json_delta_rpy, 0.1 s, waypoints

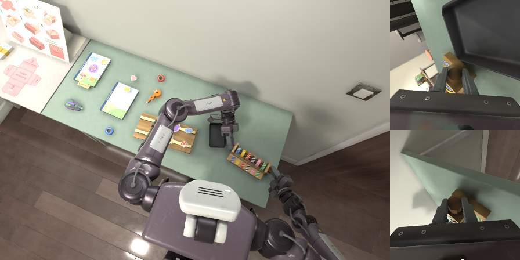R 357 -269 45, 69 41 -59, -70 17 -70, 28. L 415 -49 44, -69 -41 -60, 70 -17 -69, 29. Base. Camera 81 33 1151, 30 10 -95, 33 -94 1

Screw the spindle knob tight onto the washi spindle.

{"right": {"position": {"x": 0.1, "y": 0.1, "z": 0.0}, "rotation": {"roll": 0.5, "pitch": 1.8, "yaw": 0.0}, "grip": 0.16}, "left": {"position": {"x": 0.1, "y": 0.3, "z": -0.7}, "rotation": {"roll": -0.4, "pitch": -1.4, "yaw": 0.0}, "grip": 0.17}, "base": {"forward": 0.1, "left": 0.5, "turn_left": 0.0}}
